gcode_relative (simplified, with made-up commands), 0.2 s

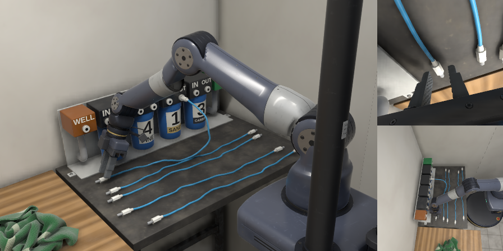R 662 251 835, 4 41 -91, -99 12 1, 29. Base. Camera -456 759 1557, 72 -54 -43, -62 -79 -4

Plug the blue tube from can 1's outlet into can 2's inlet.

G91 G1 X2.6 Y2.6 Z-13.7 A0.3 B-0.2 C0.2 S22.5
